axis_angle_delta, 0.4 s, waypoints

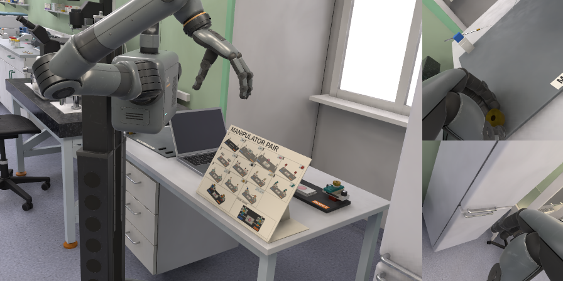R 338 -448 531, 0 1 -100, 98 -19 0, 96, tips 17 -13 122, 29 106 123, 6 107 125, -18 107 121. L -232 721 25, 0 0 -100, -76 -66 0, 23, tips 17 -27 123, 25 -66 124, 6 -66 124, -13 -40 66. Base. Camera 419 -1409 715, -9 95 -31, 99 12 7

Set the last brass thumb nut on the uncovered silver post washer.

right position: 0.0 0.0 0.0; thumb: 0.0 0.0 0.0; index: 0.0 0.0 0.0; middle: 0.0 0.0 0.0; ring: 0.0 0.0 0.0
left position: 0.0 0.0 0.6; rotation: -0.09 0.24 -0.97 0.1; gripper: 0.5; thumb: 0.4 -3.4 -1.3; index: -0.2 1.9 -0.6; middle: 0.0 1.8 -0.7; ring: 0.0 0.0 -0.5
base: 0.0 0.0 0.0
